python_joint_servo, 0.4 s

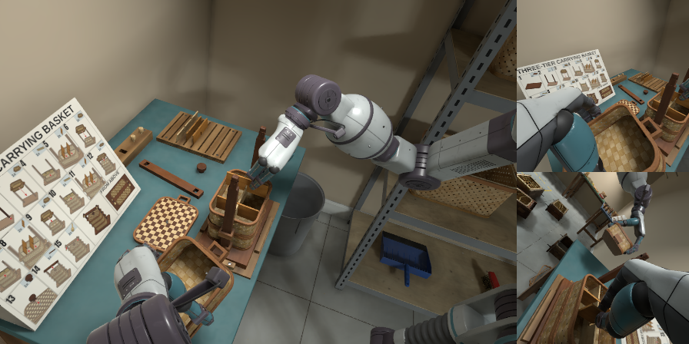R joints 25 29 -9 122 60 -81 -51, 576 -153 172, 35 6 -94, 20 97 13, 0, tips 21 48 153, 25 67 155, 9 55 79. L joints 88 65 -90 109 94 -36 21, 631 184 214, -21 -42 -88, -90 44 0, 119, tips 23 25 147, 30 -116 154, 5 -115 154. Torso joints 542. Base. Camera 487 456 795, 10 -71 -69, -95 -28 15
right.servo_j([0.429, 0.502, -0.162, 2.132, 1.041, -1.416, -0.897])
right.gripper.move(0.000)
right.move_thumb(0.021, 0.048, 0.153)
right.move_index(0.025, 0.067, 0.155)
right.move_middle(0.009, 0.055, 0.079)
left.servo_j([1.529, 1.132, -1.573, 1.909, 1.644, -0.621, 0.359])
left.gripper.move(0.119)
left.move_thumb(0.023, 0.025, 0.147)
left.move_index(0.030, -0.116, 0.154)
left.move_middle(0.005, -0.115, 0.154)
torso.move(0.542)
base.move(0.000, 0.000, 0.000)

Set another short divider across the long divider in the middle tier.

right.servo_j([0.425, 0.502, -0.163, 2.130, 1.040, -1.411, -0.901])
right.move_thumb(0.022, 0.056, 0.150)
right.move_index(0.025, 0.059, 0.152)
left.gripper.move(0.105)
left.move_thumb(0.021, 0.020, 0.149)
left.move_index(0.029, -0.111, 0.154)
left.move_middle(0.006, -0.104, 0.153)
